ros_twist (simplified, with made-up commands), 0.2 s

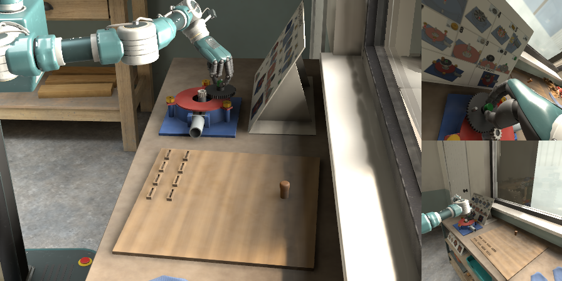R 602 122 101, 1 -1 -100, 81 -58 1, 12, tips 15 33 124, 24 60 125, 6 59 125, -11 43 55, -22 42 50. Base. Camera 620 -1741 906, -2 88 -47, 100 1 -3

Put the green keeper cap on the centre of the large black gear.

twist: {linear: {x: -0.001, y: 0.003, z: -0.002}, angular: {x: 0.00, y: 0.00, z: 0.00}}
gripper: {position: 0.013}
thumb: {thumb_x: 0.000, thumb_y: -0.021, thumb_z: 0.005}
index: {index_x: 0.000, index_y: 0.010, index_z: 0.005}
middle: {middle_x: 0.000, middle_y: 0.011, middle_z: 0.006}
ring: {ring_x: 0.000, ring_y: 0.000, ring_z: 0.000}
little: {little_x: 0.000, little_y: 0.000, little_z: 0.000}
cmd_vel: {linear: {x: 0.000, y: 0.000}, angular: {z: 0.00}}
